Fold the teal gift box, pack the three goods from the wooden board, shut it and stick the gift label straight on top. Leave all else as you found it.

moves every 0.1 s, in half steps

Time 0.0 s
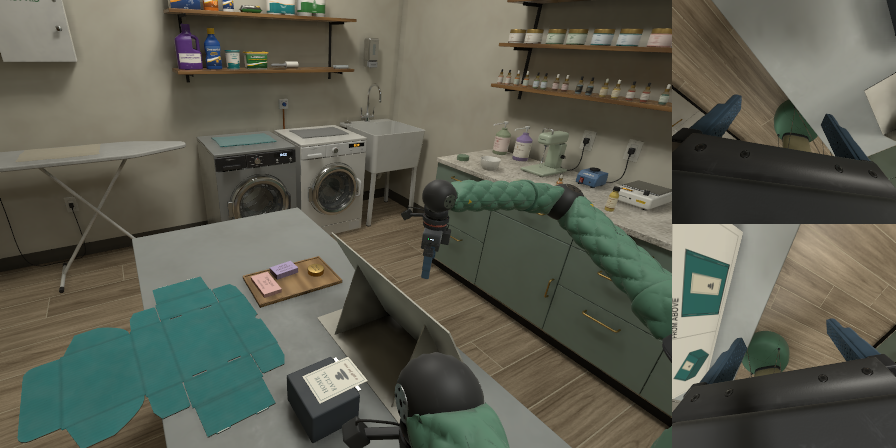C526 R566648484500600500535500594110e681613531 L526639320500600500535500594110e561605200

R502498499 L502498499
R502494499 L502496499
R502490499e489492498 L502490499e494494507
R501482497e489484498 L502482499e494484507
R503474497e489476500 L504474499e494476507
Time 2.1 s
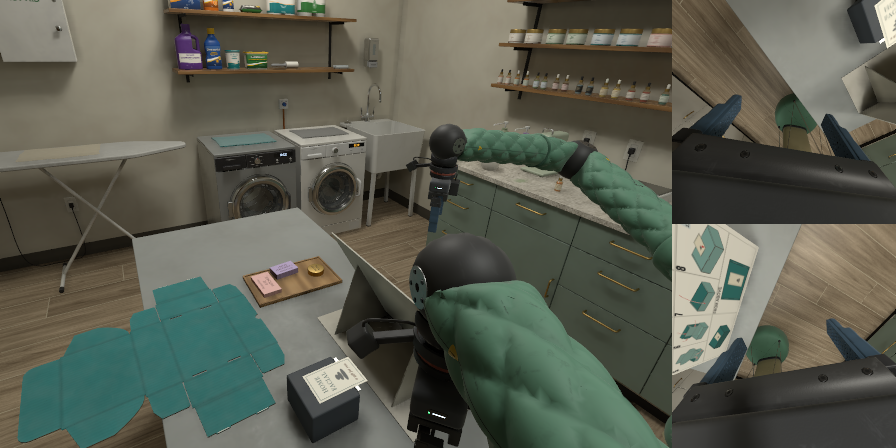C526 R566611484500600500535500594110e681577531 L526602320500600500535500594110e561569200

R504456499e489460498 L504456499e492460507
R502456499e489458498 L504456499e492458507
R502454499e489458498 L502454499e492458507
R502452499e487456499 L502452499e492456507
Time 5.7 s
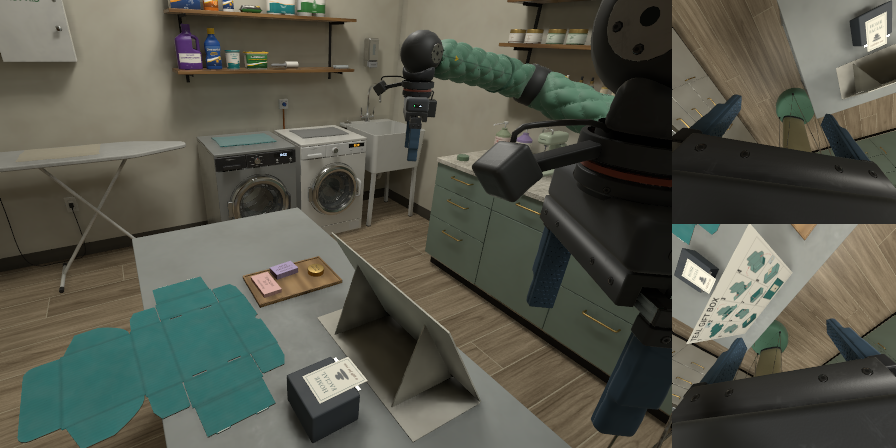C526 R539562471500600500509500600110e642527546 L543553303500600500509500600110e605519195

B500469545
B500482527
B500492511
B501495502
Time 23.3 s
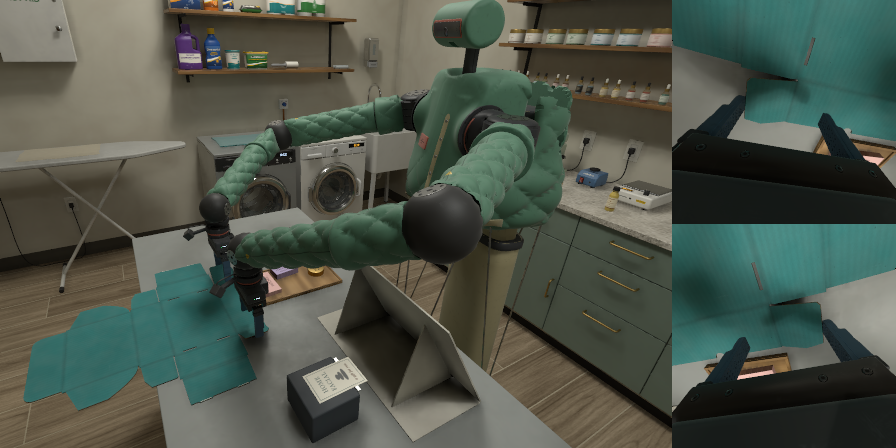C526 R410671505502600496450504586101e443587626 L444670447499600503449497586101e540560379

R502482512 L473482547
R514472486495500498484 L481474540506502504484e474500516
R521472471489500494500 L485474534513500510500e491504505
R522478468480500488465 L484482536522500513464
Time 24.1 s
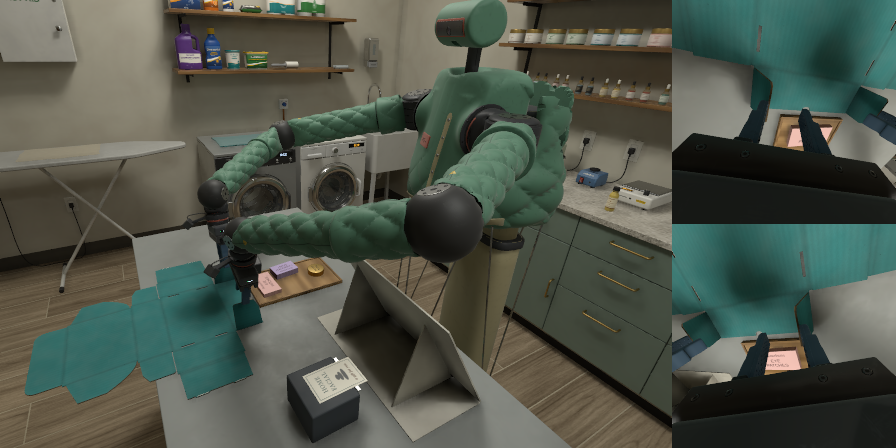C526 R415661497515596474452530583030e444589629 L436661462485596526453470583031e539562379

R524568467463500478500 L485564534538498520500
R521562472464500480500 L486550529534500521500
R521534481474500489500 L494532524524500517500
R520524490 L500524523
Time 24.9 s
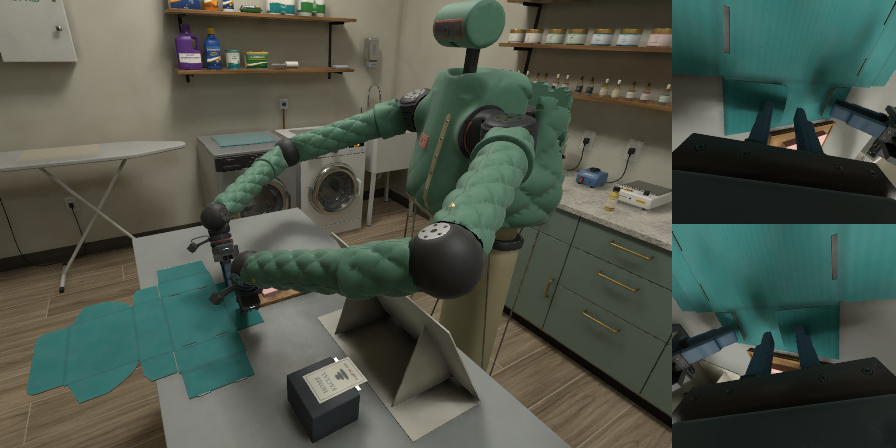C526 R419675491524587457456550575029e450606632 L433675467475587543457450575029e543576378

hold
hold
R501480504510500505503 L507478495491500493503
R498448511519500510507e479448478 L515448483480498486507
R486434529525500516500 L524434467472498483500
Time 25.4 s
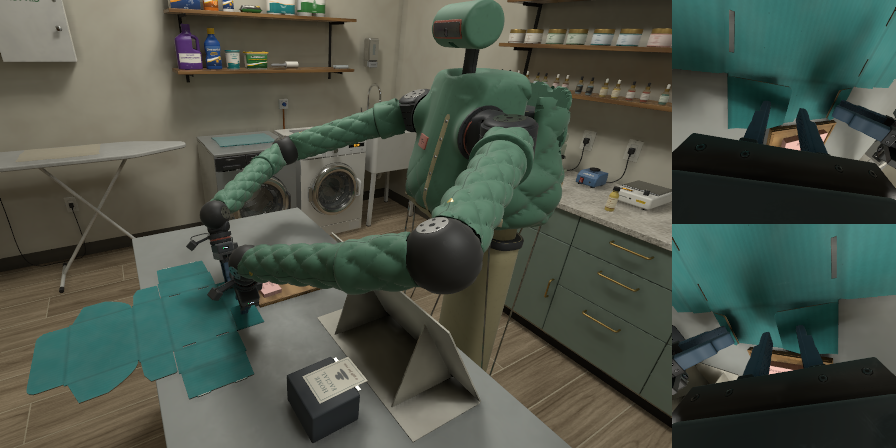C526 R419672491522590463455543578036e448601630 L434671466479590537455457578036e542572378

R469438548531500520509 L530440450468500483509
R443456531533500519500 L499454436467500481500
R416470498530500516522 L459470428469500482522e435468538
R397492478522500513500 L430490420477500485500e432488541
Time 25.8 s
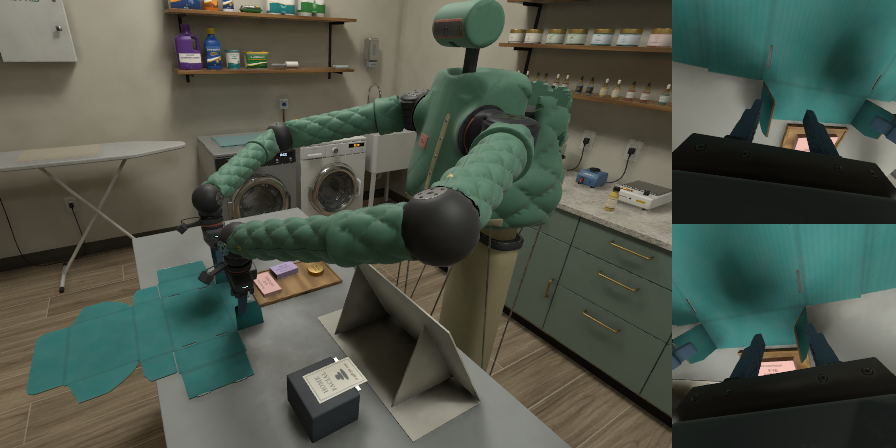C526 R408662496510598483451519585066e443588624 L433662453490598517451481585066e538561380

R390508476514500509523e492488396 L424508416486500491522e441504536
R388516477511500506500e499500393 L426516413489500494500e446518538
R388508477509500507512e505498385 L425508417490500495512e444518543
R397518478507500506500e512512375 L429514422492500495500e441530546
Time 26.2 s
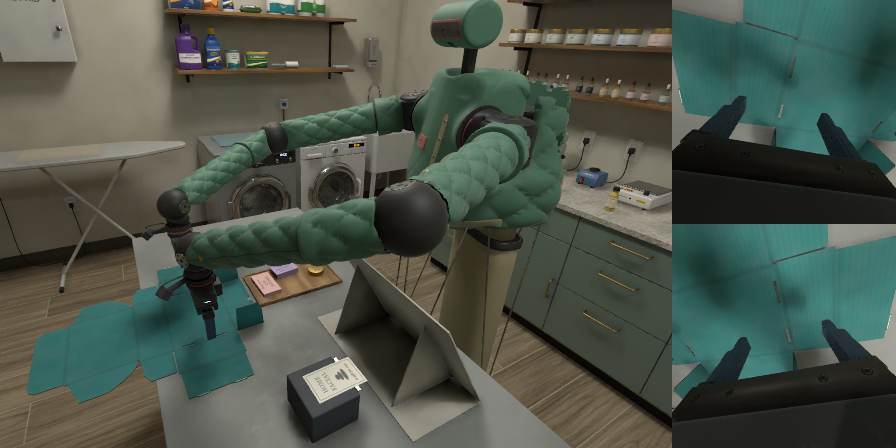C526 R385665491506600492450509586100e442585606 L417665436496600509450490586100e529561386

R398520475504500505500 L431520426493500498500e436536551
R408524473 L434524435496500500500e440546551
R422526475501500504500 L440528446e443550552
R440530478 L449530457
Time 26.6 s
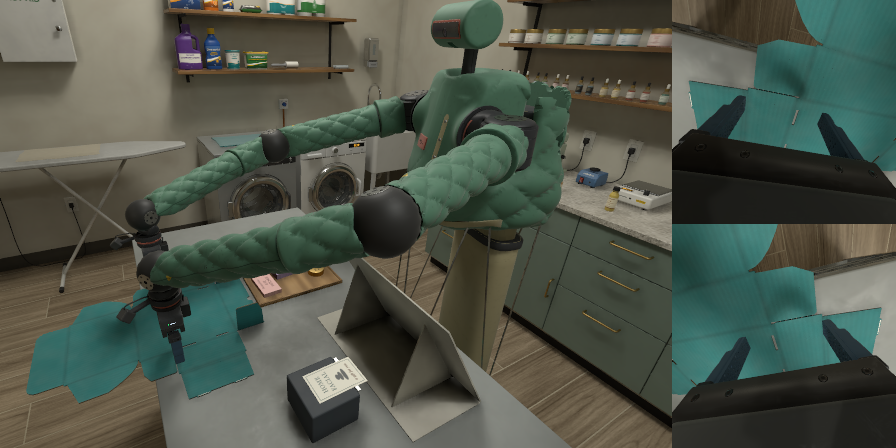C526 R365671485504600495450507586100e445587583 L403671422498600506450494586100e520567393

R470536488 L470532477
R496540500 L490538495
R504532505 L498532505
R505518502 L499520509
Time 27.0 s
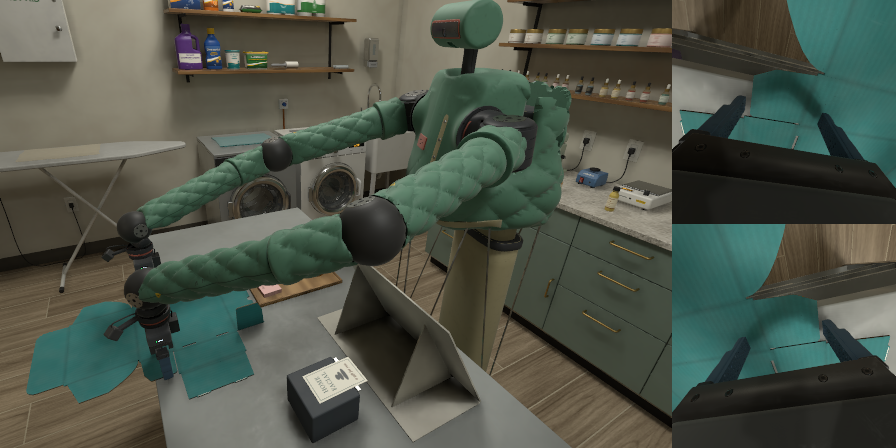C526 R361678483504600495450506586100e448591574 L398678419497600506450494586100e517572397

R509508495 L498510511
R512500491 L496500512
R513492489 L496492512
R509482495 L497482510
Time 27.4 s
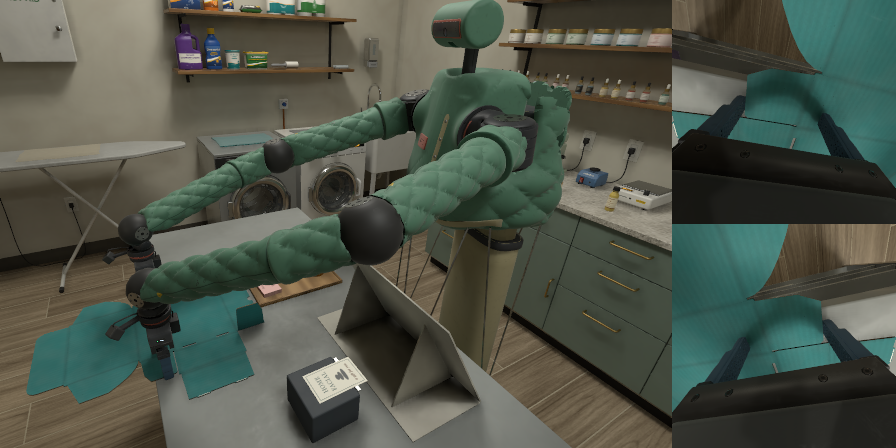C526 R361679482503600496450505586101e449592571 L398679420498600505450495586100e516573398

R509468495 L496468512e481500518
R512458491 L496458517e477496519
R516454487 L493454522e478498521
R519456482 L490456525e475500525
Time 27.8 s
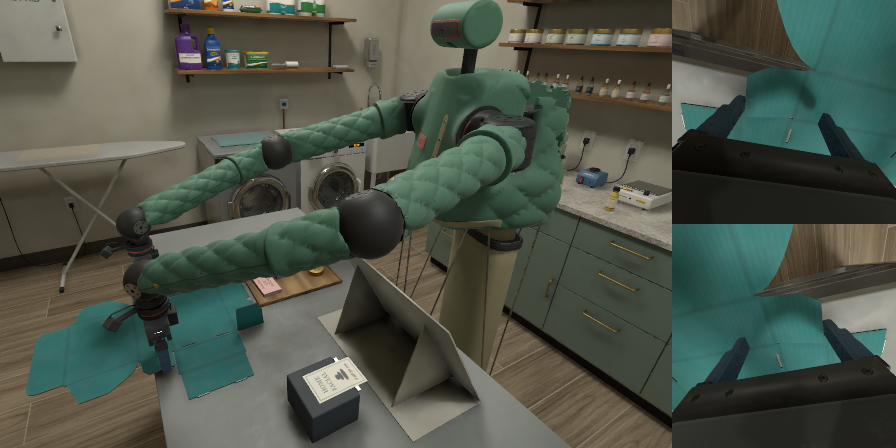C526 R362673481502600496450505586102e448588574 L397673421498600504450495586101e516569397

R518462476 L486460529e472506528
R519468471494500496484 L484466532505500502484e474510527
R521472471488500492500 L483472534511500506500
R524478467480500486463 L482478537520500512464
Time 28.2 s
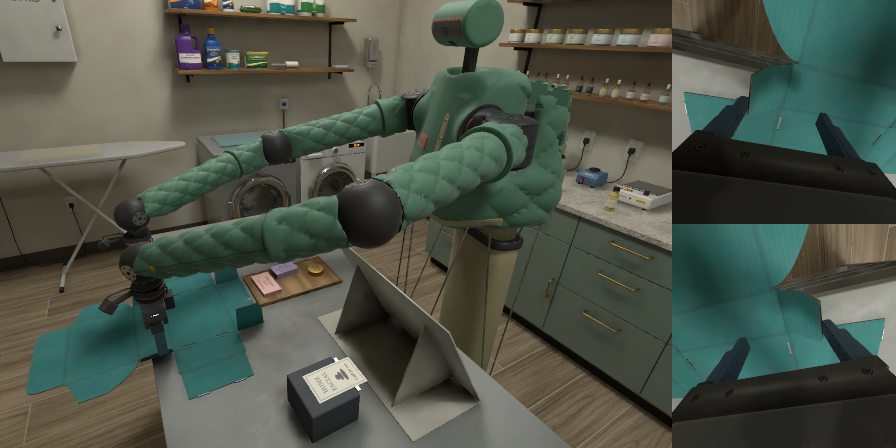C526 R364664477503600494451507587089e447585573 L395664425496600506450493586086e515565398

R529496459472498483500 L479496545528502517500
R532516455467498481477 L476516548532502517479
R529534459465500477500 L475528542535500519500
R527550464463500476486 L476520537536498520484
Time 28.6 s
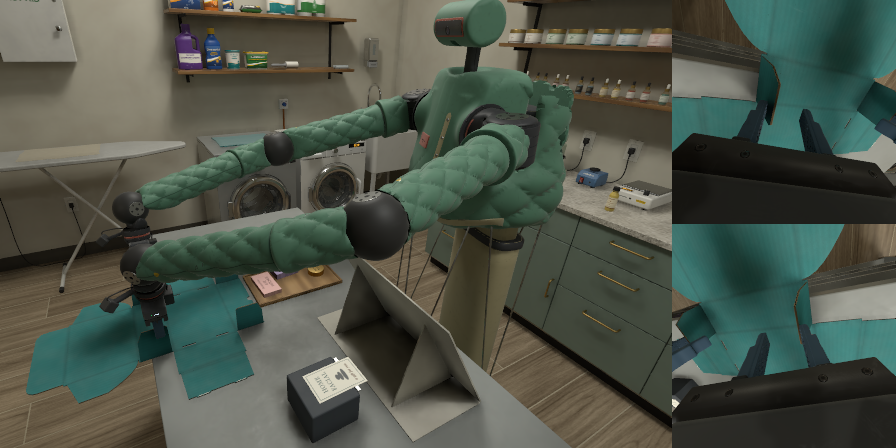C526 R369660469514596476452528583042e448588573 L390664433486596525452471583045e517573397

R522566474464500480500 L483528532534500521500
R526548477466500483500 L487534533529500519500e506572510
R523530487479500489500 L494530528518500512500e493556522
R521524492 L498524522e482544531
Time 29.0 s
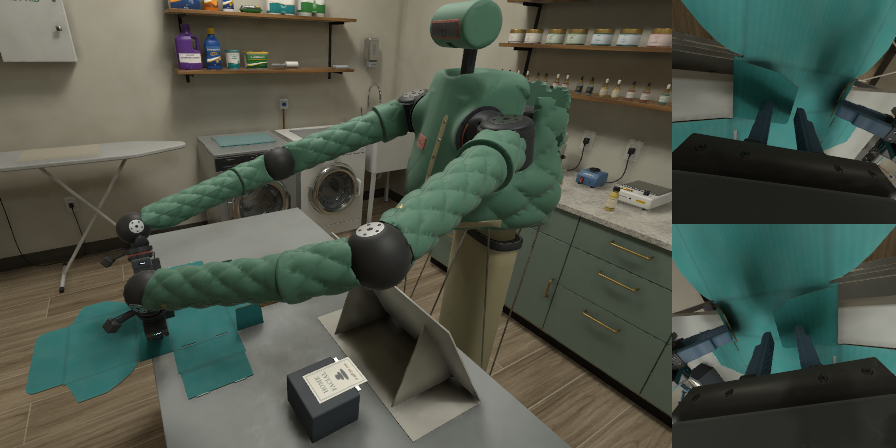C526 R371673464525587458457549576030e451599572 L386673438476587543456451575030e521584395

R515514494 L501518513e476534533
R510512503 L502514506e477528530
L500508504
hold
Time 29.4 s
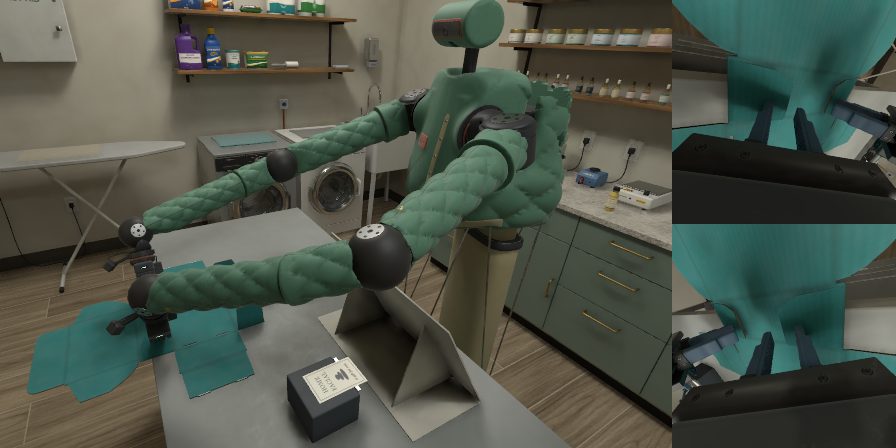C526 R372675462525587457456550575030e453600569 L386675440475587543457450575029e520586397

hold
R502476510510500505503 L506476498491500493503
R496450519520500512507e492456484 L511448489480500488507
R483434539528500517500e487440490 L521434471471500486500
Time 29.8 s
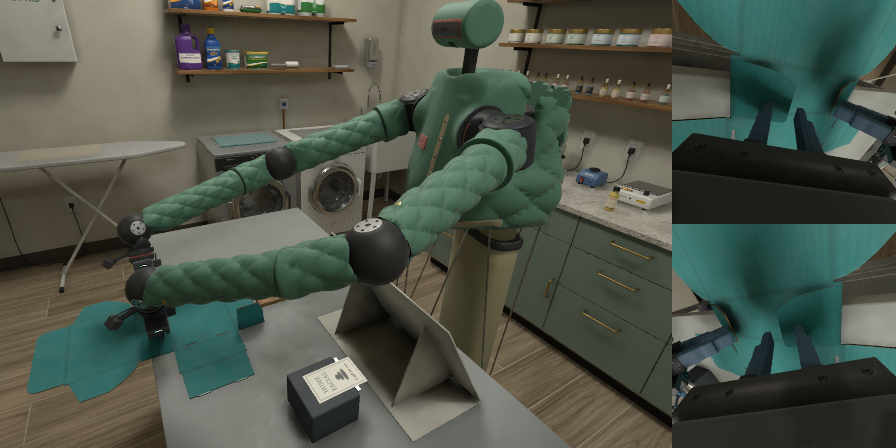C526 R372672463522590463455543578036e450596572 L387671438479590538455457578035e519581397

R479438557531502518509 L537440458468500483510
R506454564528500517500 L557454476469500482500e486448503
R536470565525500516500 L576468503472500483500e495454498
R543486573522500513524 L584484506477500485524e508466493
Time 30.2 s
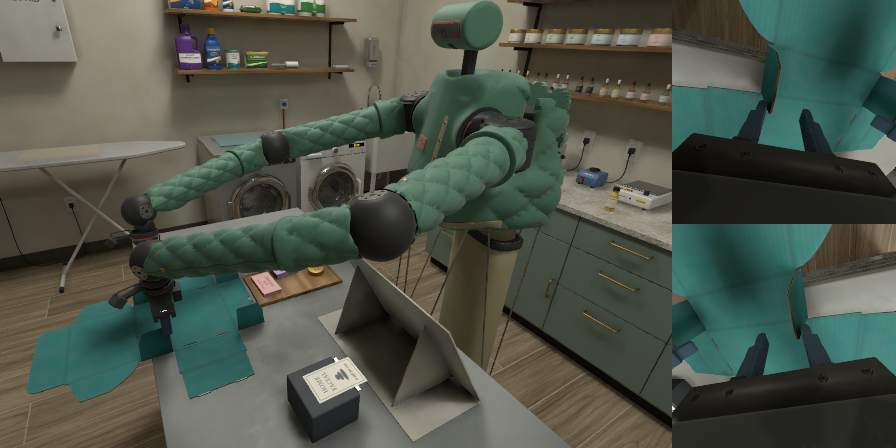C526 R373663475510598482451521585045e444587586 L397662434489598518451479585045e521567393

R529496585519500510500 L589496485482500488500e518476485
R511508594514500508521 L587510464486500491521
R503522595510500505500 L586520456489500494500
R494520595508500503506 L579520450492500495506
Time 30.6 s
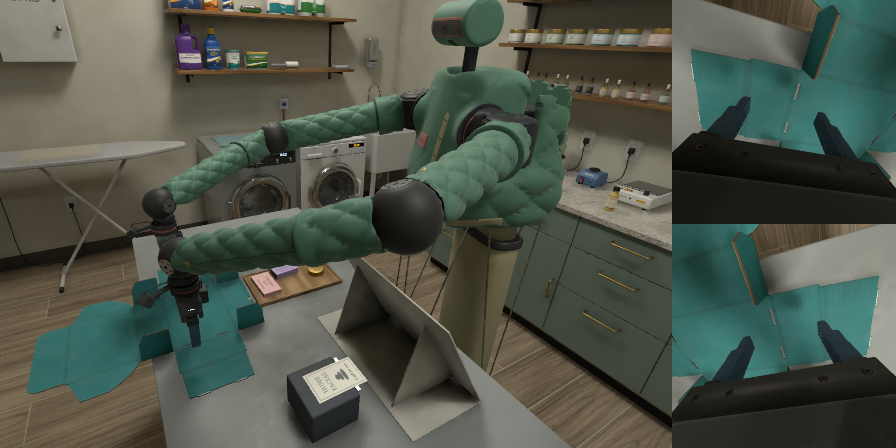C526 R376664493504600493450508586088e442584603 L415664428495600507450492586088e530561385

R489526592 L573524446
R485532589502500499507e503522540 L569530445499500498506e539518479
R481534591e503522535 L568532444e540518476
R485534568e504522516 L551534459
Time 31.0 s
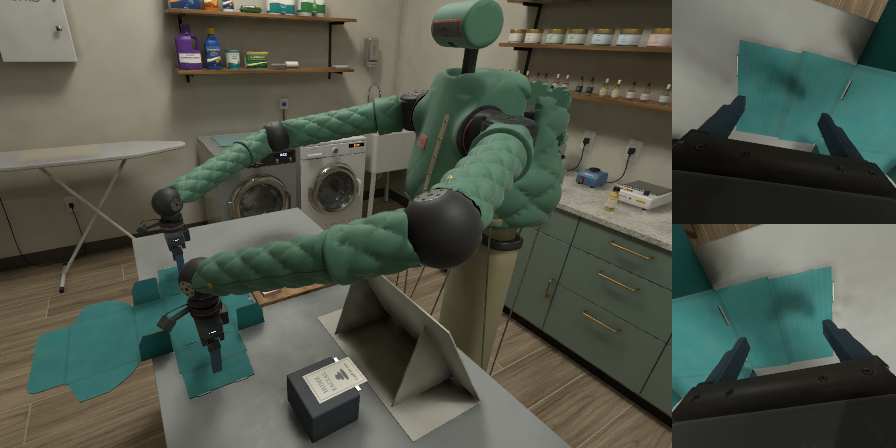C526 R374670509503600495450506586101e442586617 L427669417497600505450494586100e542562377

R492542540 L530542478
R501542508 L507542497
R502534499 L499534503
R504518494 L497518508
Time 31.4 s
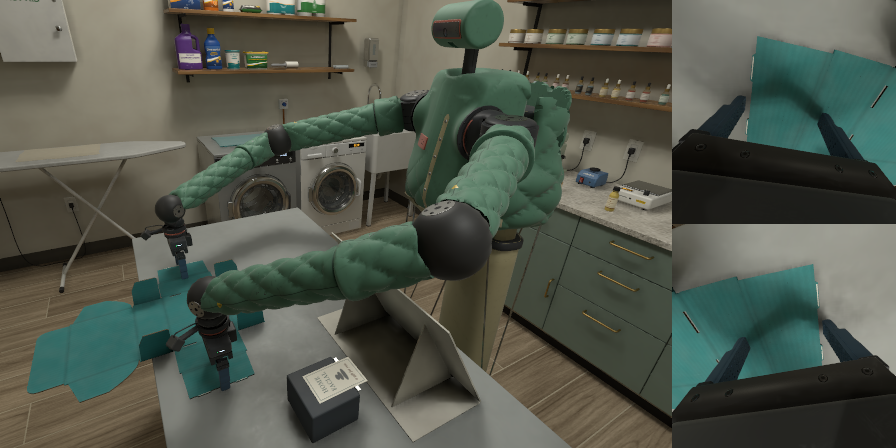C526 R372679516504600495450506586101e443590619 L432679413497600506450494586100e543566377

R510506492 L495502515
R511500489 L494498517
R509490490 L495488515
R508478493 L497476510
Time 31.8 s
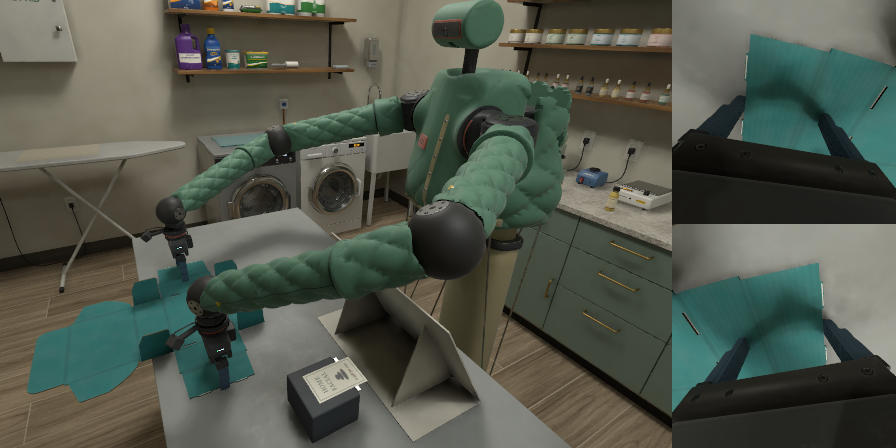C526 R373679515503600496450505587102e443590618 L432679414498600504450495586101e542566377

R509464490 L496462512e486492508
R515456488 L494454517
R517452483 L492450523
R517456478 L489456528
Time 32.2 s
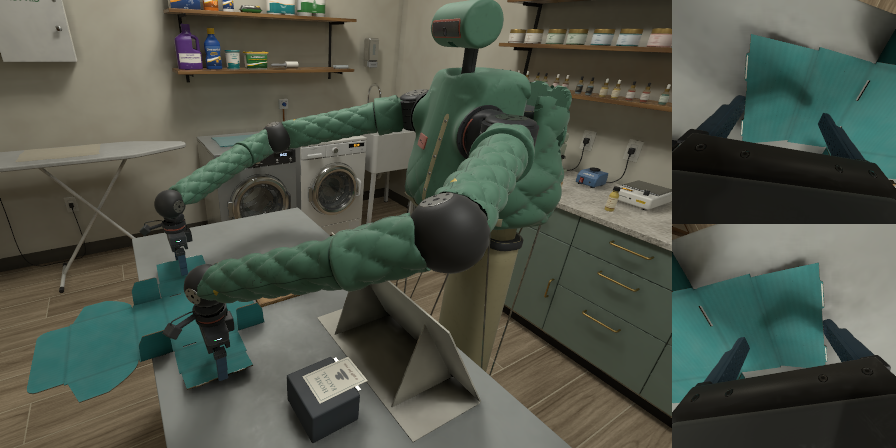C526 R374672514503600496450505587102e442587619 L431671415498600504450495586101e543562377

R519462471 L484460532
R520472469494498496488 L483470534506500504489
R520486469487498494500e501512474 L481484535511500506500
R524496463481498490468e504522477 L479496540519500510471e485522510
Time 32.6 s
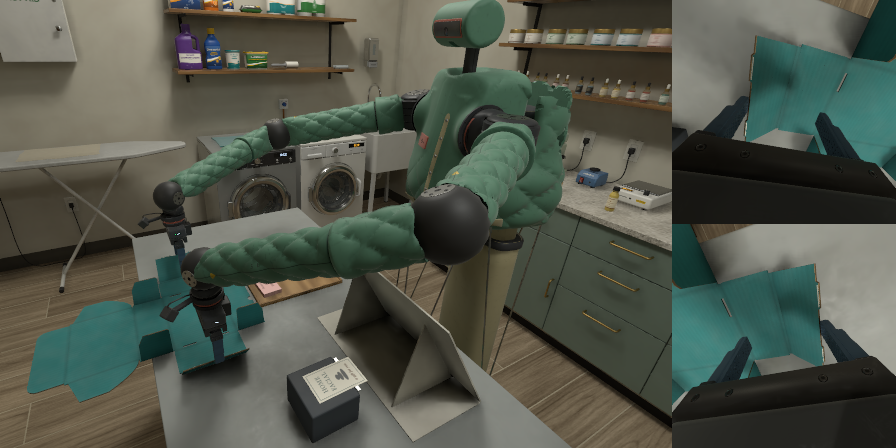C526 R376664510503600495450506587092e442584618 L428664419496600505450494586093e541560377

R534504448475498486500e506534476 L472502554525502514500
R538526438476498483500 L466524562525502514500
R533552447 L472550554
R526564462 L479562540
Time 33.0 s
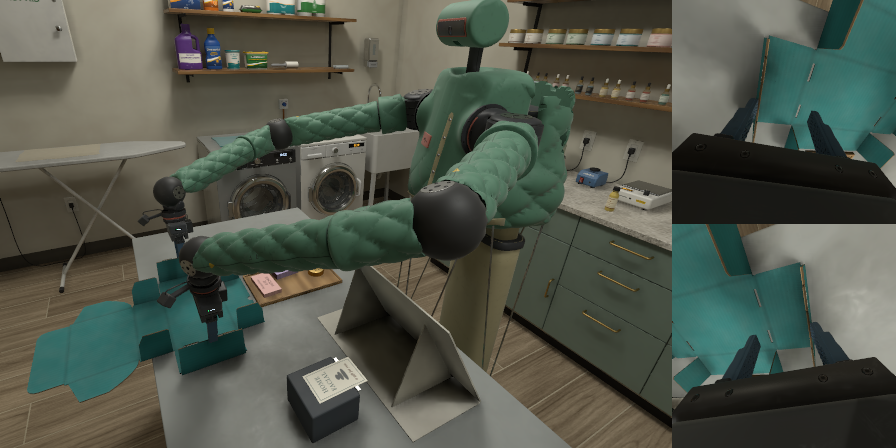C526 R381660500508599486451516585069e442585613 L423659429491599514451483585068e538561380

R514566482 L491564521
hold
hold
hold
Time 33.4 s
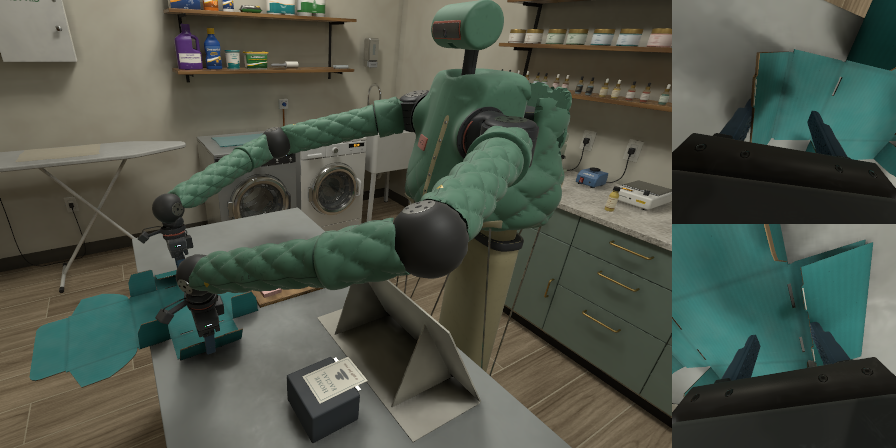C526 R381671497511598484451519585070e443590613 L420670430491598518451480585070e537566380

hold
hold
hold
hold
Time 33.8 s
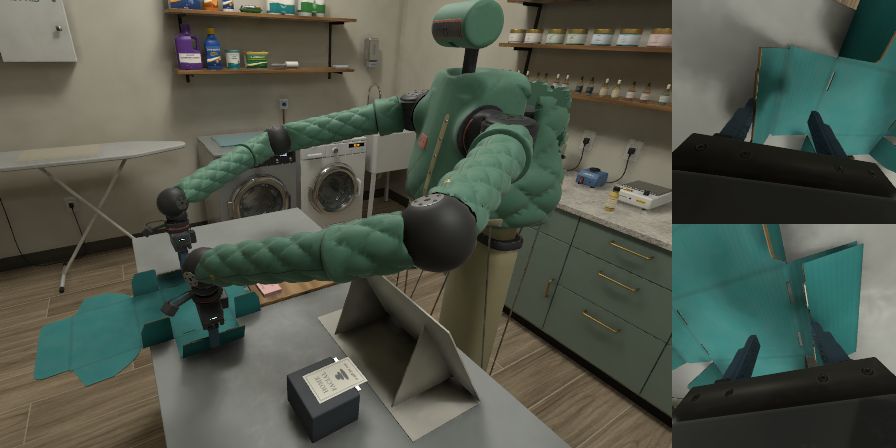C526 R383667498510598482451520585071e443589615 L423667431489598518451479585070e539565379

L494504500
hold
hold
hold
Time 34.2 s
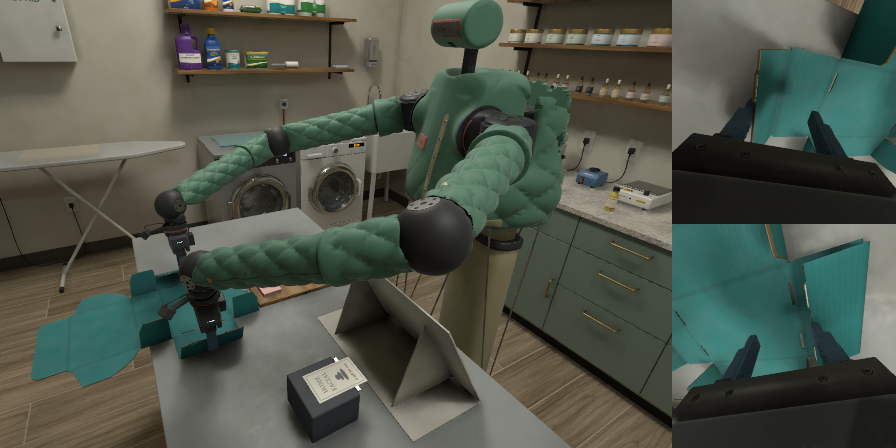C526 R382668497511598482451521585070e443590615 L421668431490598518451479585070e538565379

hold
hold
hold
R488508520500498500500
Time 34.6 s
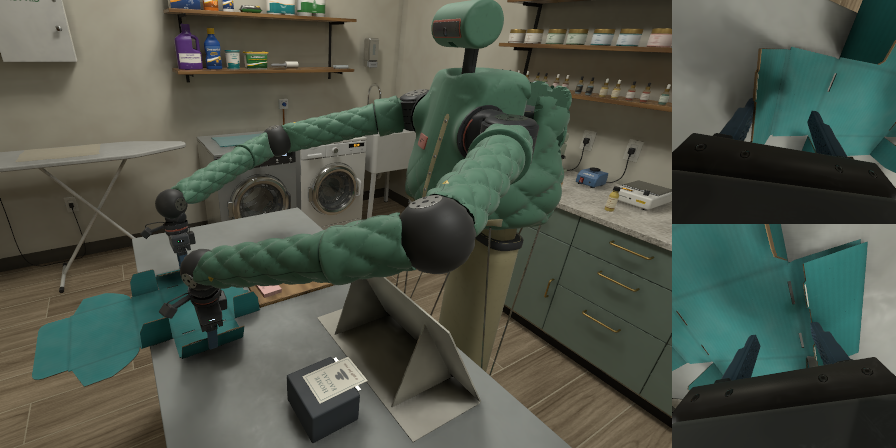C526 R383668498511598482451521585070e443590615 L422667431489598518451479585070e539565379

R480518536500496500500
R486528531500496500500
R499528509 L501496508
R505520496 L494492530500496500500
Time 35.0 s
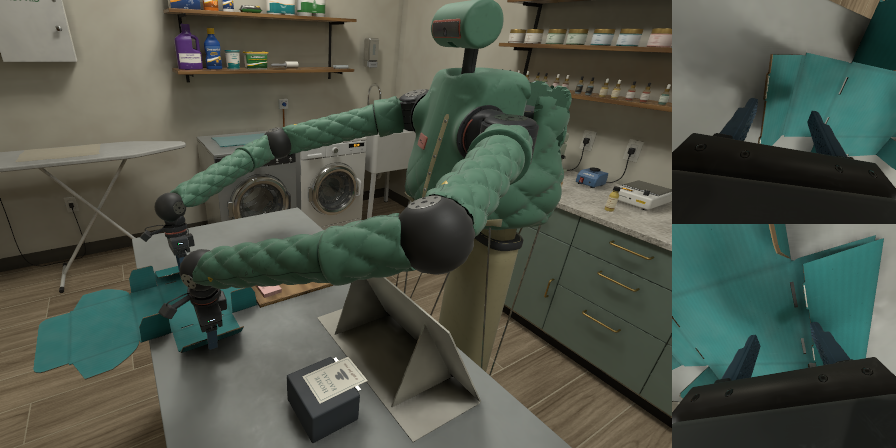C526 R380672502511598483449521583070e444592616 L422668431490598518451479585070e538565379

R504512499 L486490553500494500500e455506528
R503506501e503510473 L477492563e445506536
Re503506473 L473498558e444512539
L473508551e445520541
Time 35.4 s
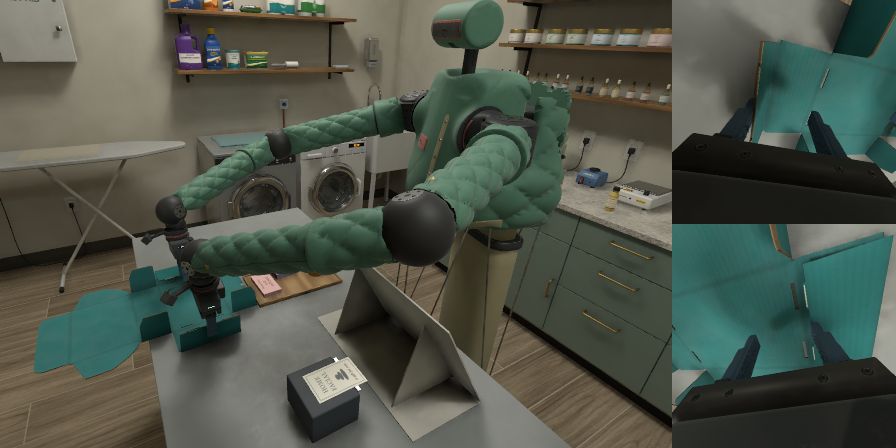C526 R380675501511598483449520583070e444592615 L417667442489598518449479583070e531564384

L478522543
L483528532
L491532521
L496526512
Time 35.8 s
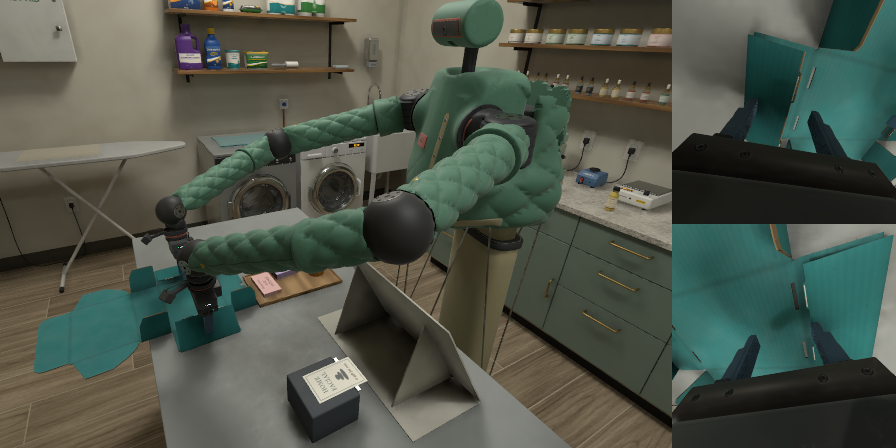C526 R380675501511598483449520583071e444592615 L413672448489598517449480583070e526568389

R503494501497500499505 L500512506500500500506
R500472506 L506482498
R495452515500500500521 L510456487500500500522e503488497
R486448529506500504500 L518448476495500498500e499474498
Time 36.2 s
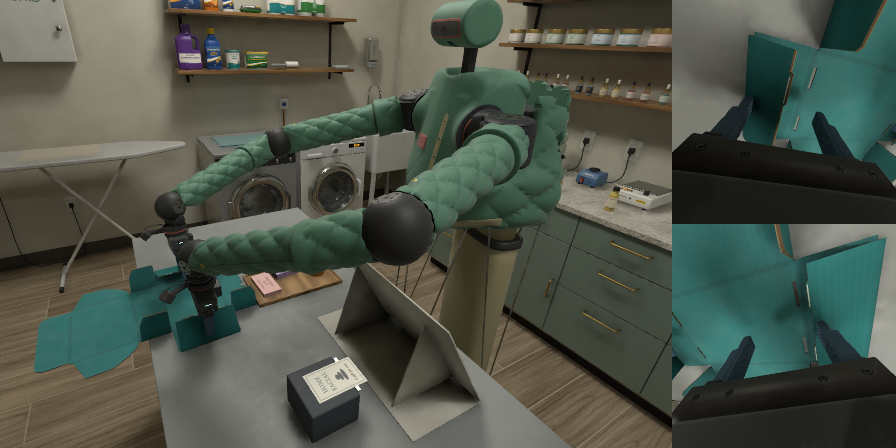C526 R380670502511598483449520583092e443590617 L414670448490598517449480583091e527566388

R480462538512500508509 L526460466486500492509e496480501
R477490541517500511500 L525488465483500489500e487494509
R480518538517500511500e497500471 L524518467483500489500e477508518
R484518525511500506500 L513516478488500492500
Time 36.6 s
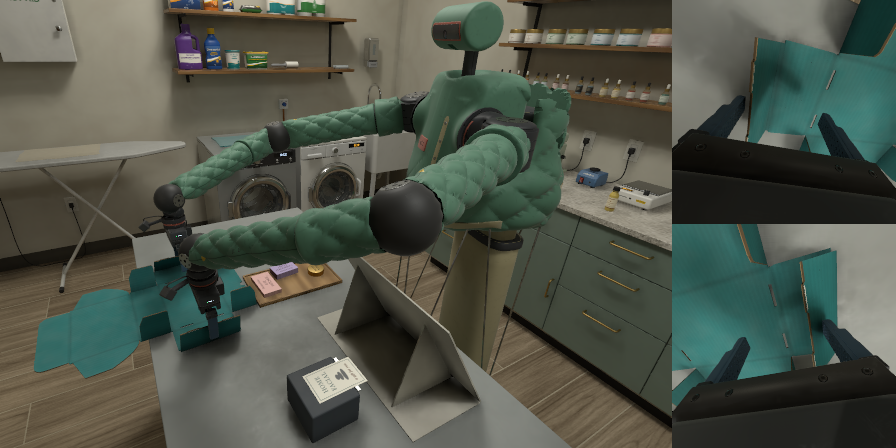C526 R376667509505600492448510585101e442586618 L418667441494599509448490585100e528562387

hold
hold
hold
hold
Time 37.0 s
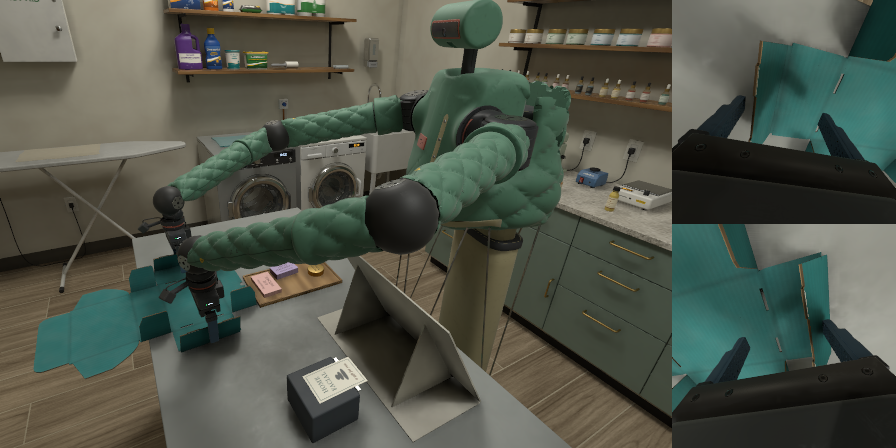C526 R375669511504600495448506585101e442585618 L419668439497600505448494585100e527561387

hold
hold
hold
R490504519 L500494506503500503490
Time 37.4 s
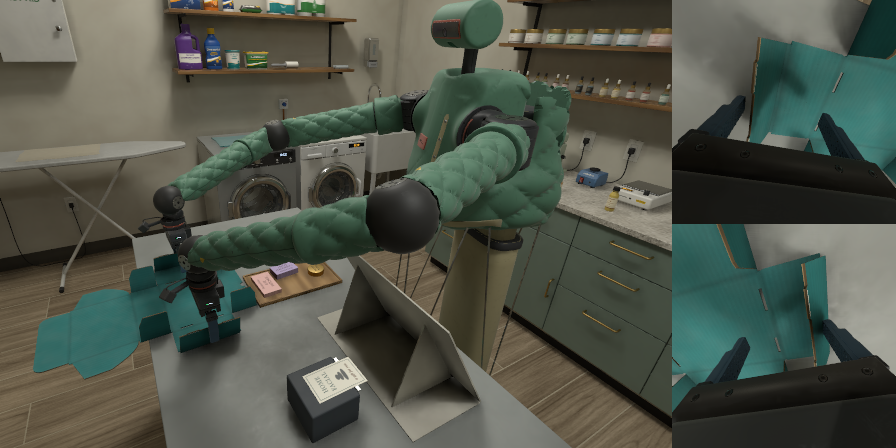C526 R375669511504600495448506585101e442585618 L419668439497600505448494585100e527561387

R481512533 L501490508508500505480
R486528529 L501490508511498506500
R497538510 L498490507512498508473
R504540499 L498490505512500508500
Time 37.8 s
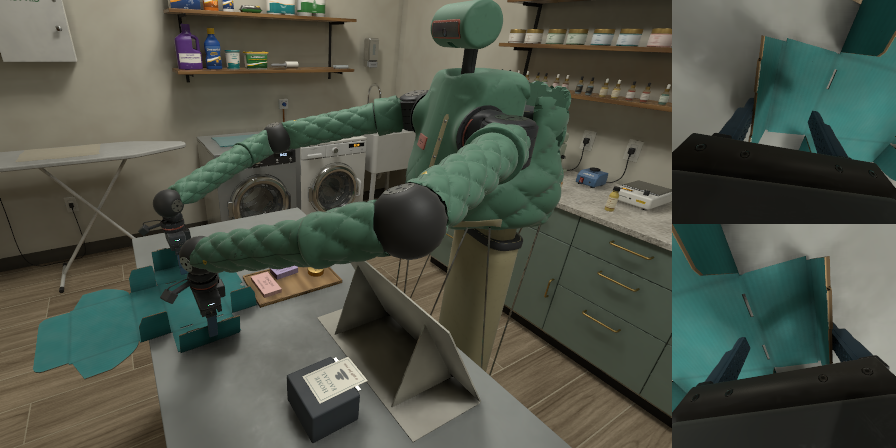C526 R372675515504600495448507585101e443589619 L419667441493599512448486584070e530563385

R505530496 L498492505512500508500
R506518498 L492494518
R504506500 L486494529
R503500501 L478494543e452510536
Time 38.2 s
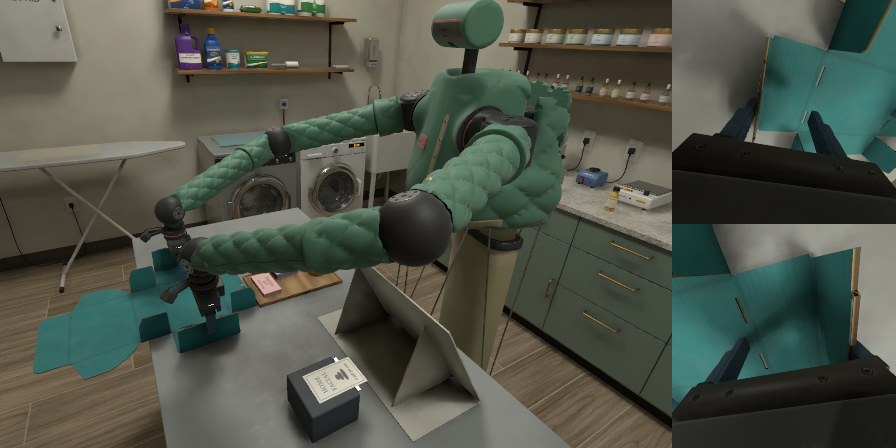C526 R372679514503600495448506585101e443591618 L417666443489598518448479583070e531565385

L473500547e449514539
L475512546e448522542
L477524541e453532540
L483526528e462530534
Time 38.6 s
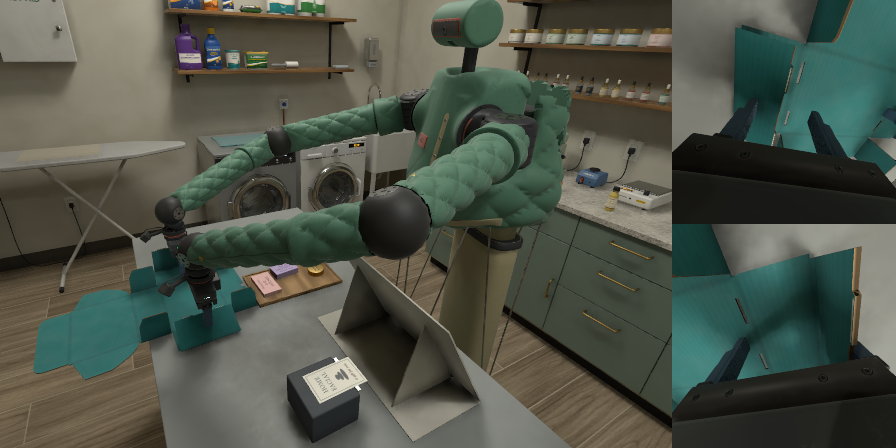C526 R372679514503600495448506585101e443591617 L412669452489598517448480583070e524566390

L491532521e468534529
L498524511e480530521
L500514506e483524517
L501504502
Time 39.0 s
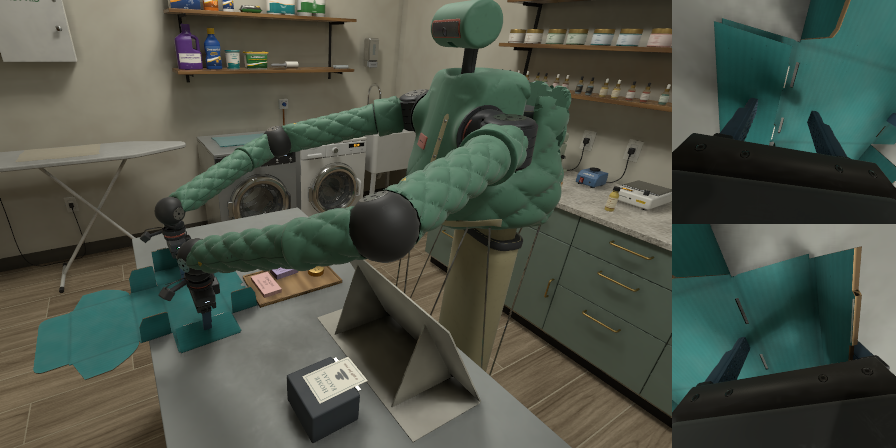C526 R372679514503600496448505585101e443591617 L410674454489598517448480583069e521569393

L503496501500500500507
L505474496
L508452488500500500522
L517446476495500498500
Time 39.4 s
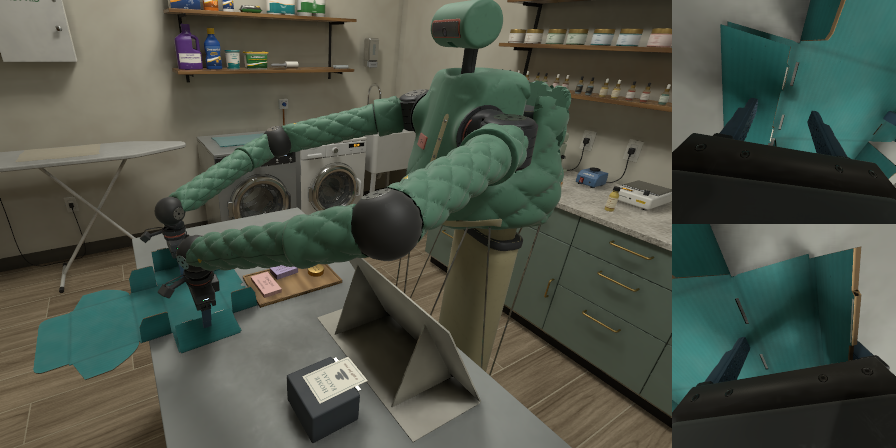C526 R372679514503600496448505585101e443591617 L411670453489598517448480583070e522567391

L526462466488500492530e498476501
L526490462483500489500e484482513
R503500501 L522514468483500489500
L514516482488500492500
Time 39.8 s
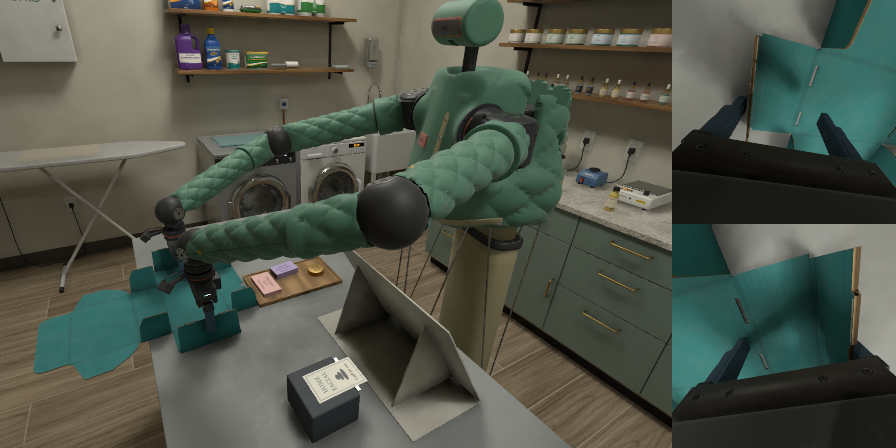C526 R372679514503600495448506585101e443590617 L415667446495600507448491585100e523561390

L506506493
hold
L503496501
hold
hold
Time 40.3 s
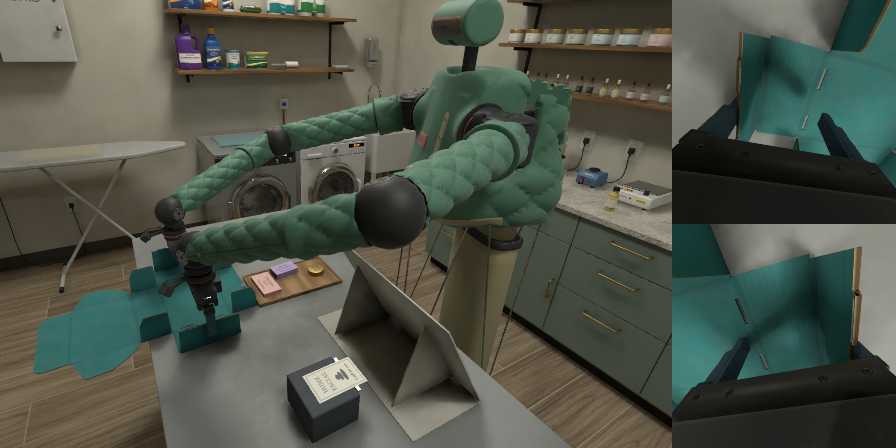C526 R372679514503600496448505585101e443590617 L416668445497600505447494585100e523561391

hold
L501516504
L502534506
L503542507
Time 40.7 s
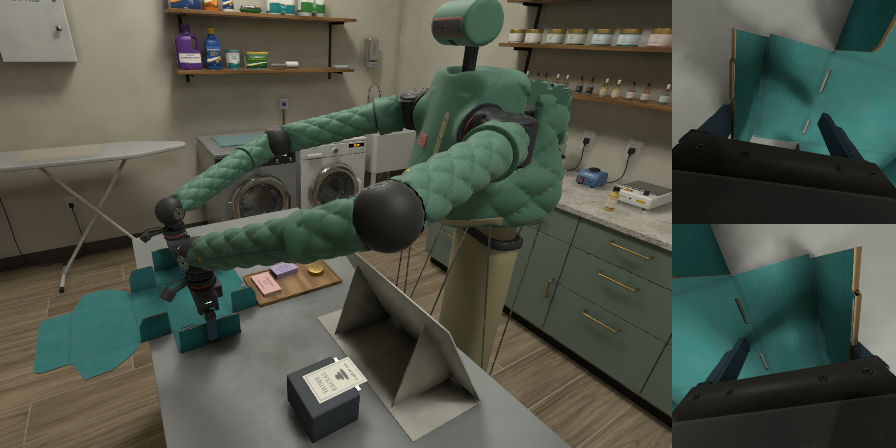C526 R372679514503600496448505585101e443590617 L416673445497600505447494585100e522564391

L500534506
L500524506
L498516507
R505500496497498499500 L497510510
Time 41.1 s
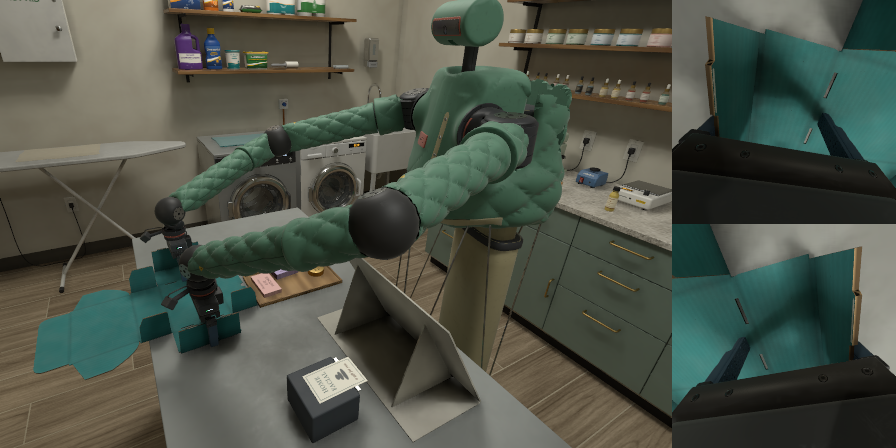C526 R372679514503600496448505585101e443590617 L415679446497600505447494585100e521567393

R507498491 L494500513e478510521
R507490491 L495490510
R506480493 L497480508
R508466493 L498466511
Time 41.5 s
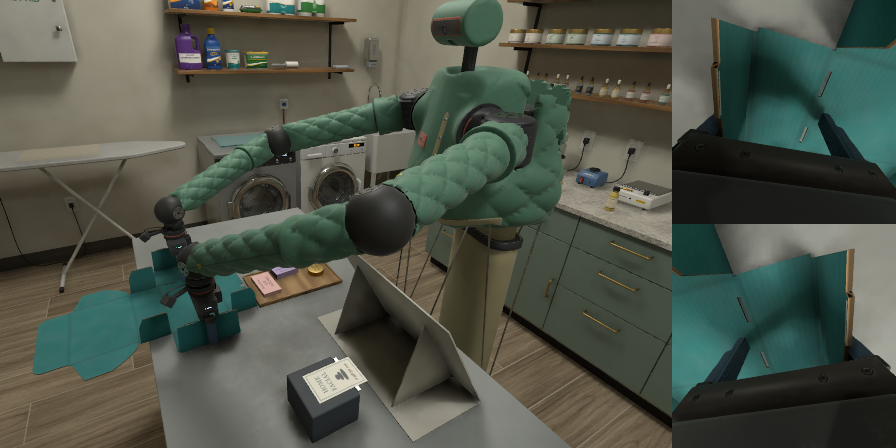C526 R373678513503600496447505585102e443590617 L415677447498600504447495585101e520566394

R511456489 L496456517
R515450483 L493450520
R517452478 L490450523e477488519
R520458475 L486454529e473492523
